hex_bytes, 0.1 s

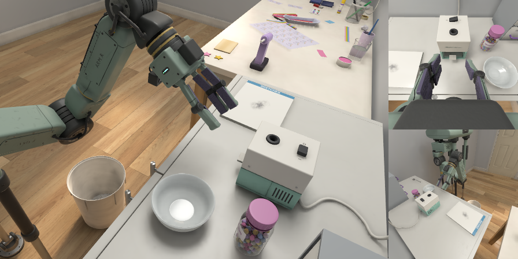R 79 317 411, 70 62 -36, -46 0 -89, 55. Camera 1239, 7 67 74, 99 -10 0

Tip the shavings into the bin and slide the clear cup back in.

done
